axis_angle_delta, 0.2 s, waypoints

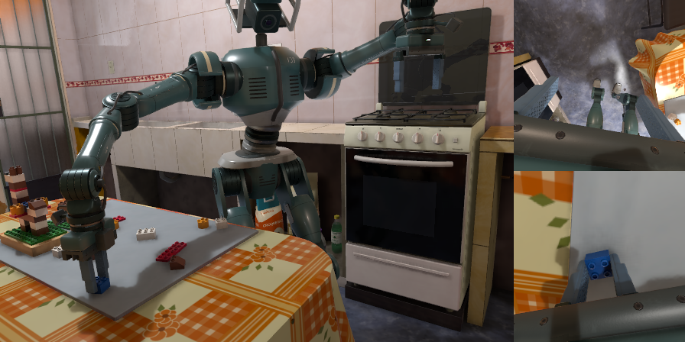R 475 -586 28, 1 0 -100, -82 57 -1, 30. L 515 213 373, 0 0 -100, 0 -100 0, 110. Base. Camera 1267 -522 411, -91 35 -23, 37 93 -6

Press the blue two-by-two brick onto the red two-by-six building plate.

right position: -0.1 0.2 1.3; gripper: 0.0
